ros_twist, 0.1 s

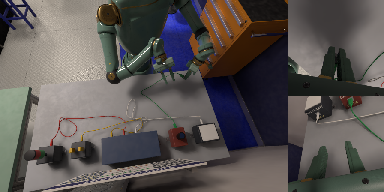R 519 -96 172, 82 -1 -57, -24 -91 -33, 33. L 525 59 85, 9 -37 -93, 48 -80 36, 7. Base. Camera 744 -452 840, -31 24 -92, 54 84 4

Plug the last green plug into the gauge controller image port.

right_twist: {linear: {x: -0.055, y: 0.233, z: 0.002}, angular: {x: 0.34, y: -0.09, z: 0.33}}
right_gripper: {position: 0.033}
left_twist: {linear: {x: 0.068, y: 0.033, z: 0.066}, angular: {x: -0.50, y: -0.22, z: -0.43}}
left_gripper: {position: 0.000}
cmd_vel: {linear: {x: 0.000, y: 0.000}, angular: {z: 0.00}}
